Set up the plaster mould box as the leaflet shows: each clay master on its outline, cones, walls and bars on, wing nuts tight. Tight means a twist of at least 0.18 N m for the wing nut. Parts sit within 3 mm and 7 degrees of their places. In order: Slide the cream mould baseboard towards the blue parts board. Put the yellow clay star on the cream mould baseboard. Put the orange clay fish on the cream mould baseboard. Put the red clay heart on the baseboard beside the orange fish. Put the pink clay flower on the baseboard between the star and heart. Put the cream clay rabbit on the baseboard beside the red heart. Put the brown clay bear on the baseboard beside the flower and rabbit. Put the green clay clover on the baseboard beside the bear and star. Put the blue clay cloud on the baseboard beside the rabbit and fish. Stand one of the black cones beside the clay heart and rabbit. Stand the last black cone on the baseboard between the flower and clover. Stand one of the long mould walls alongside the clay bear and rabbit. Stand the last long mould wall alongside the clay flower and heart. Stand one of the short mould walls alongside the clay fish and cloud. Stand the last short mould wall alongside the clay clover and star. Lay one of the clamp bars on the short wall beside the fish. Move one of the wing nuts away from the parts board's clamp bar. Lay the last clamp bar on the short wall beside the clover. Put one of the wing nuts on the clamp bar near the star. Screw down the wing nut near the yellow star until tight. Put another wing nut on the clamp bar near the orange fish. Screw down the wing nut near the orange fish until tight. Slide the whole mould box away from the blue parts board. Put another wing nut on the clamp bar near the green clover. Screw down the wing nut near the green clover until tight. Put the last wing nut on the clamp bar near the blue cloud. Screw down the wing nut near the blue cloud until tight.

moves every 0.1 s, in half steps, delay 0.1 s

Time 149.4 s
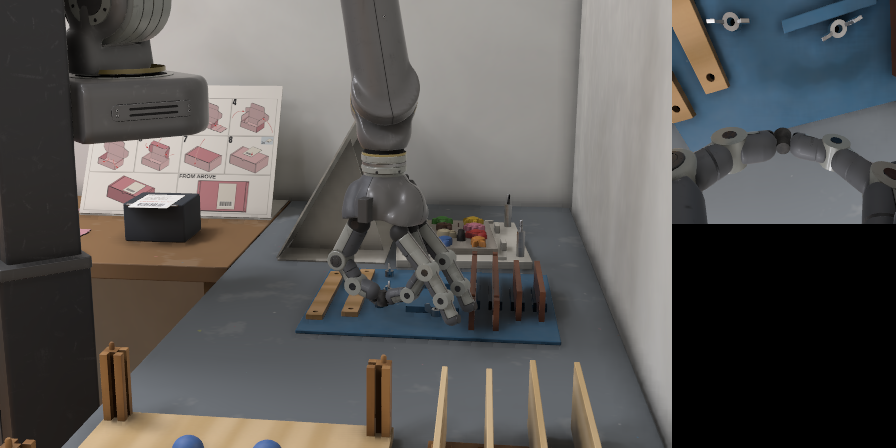C513 R516595565500600500590500456009t500482658i530611667m500514660r470611667e488431568

R531472596500460500500
R536490611500454500500
R538500616500452500500
R538502616500450500500
R539502619503450499500
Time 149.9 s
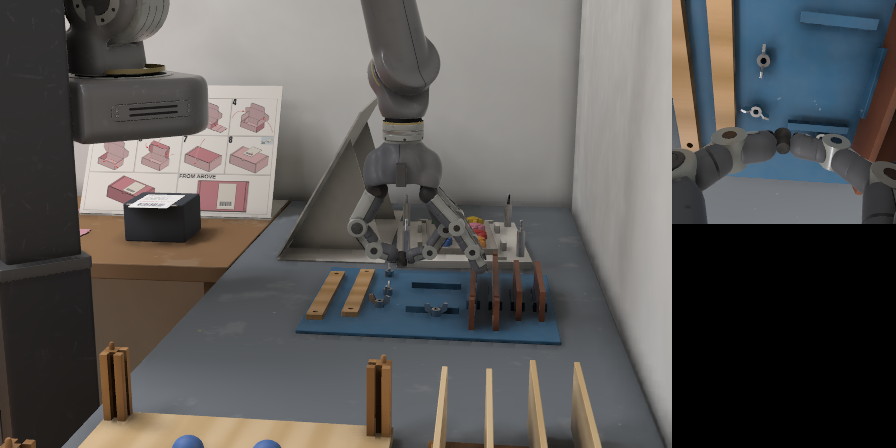C513 R524592592500600500600500494009t500482658i530611667m500514660r470611667e490430580

R538500616503452499500
R538500616501452498500
R539502619502452496500
R537502618501452498500
R538500616501450498500
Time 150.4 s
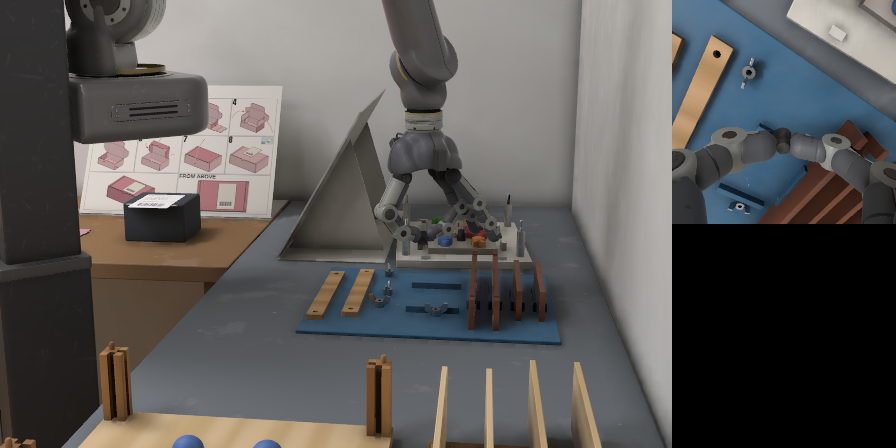C513 R536592628501600501589498545009t500482658i530611667m500514660r470611667e498437598

R538502614502450496500e525536539
R538506616502452496500e526542541
R538506616499452497500e526546546
R538508616499452497500
R538510616502452496500
